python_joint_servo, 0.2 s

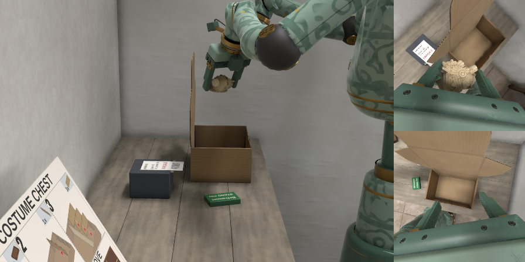R joints 32 32 -25 100 82 -103 18, 512 -217 1111, 35 33 -88, 69 -72 1, 85. L joints 46 26 -61 102 68 -89 -131, 476 49 1081, 36 -31 -88, -64 -77 1, 76. Torso joints 537. Base. Camera -25 1451 1345, 36 -90 -26, -93 -38 0
right.servo_j([0.558, 0.565, -0.432, 1.738, 1.439, -1.793, 0.314])
right.gripper.move(0.085)
left.servo_j([0.804, 0.447, -1.065, 1.779, 1.180, -1.559, -2.289])
left.gripper.move(0.076)
torso.move(0.537)
base.move(0.000, 0.000, 0.000)

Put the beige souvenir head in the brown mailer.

right.servo_j([0.556, 0.567, -0.430, 1.739, 1.441, -1.791, 0.311])
left.servo_j([0.805, 0.446, -1.066, 1.780, 1.180, -1.562, -2.285])
left.gripper.move(0.066)
base.move(0.020, -0.021, -0.091)
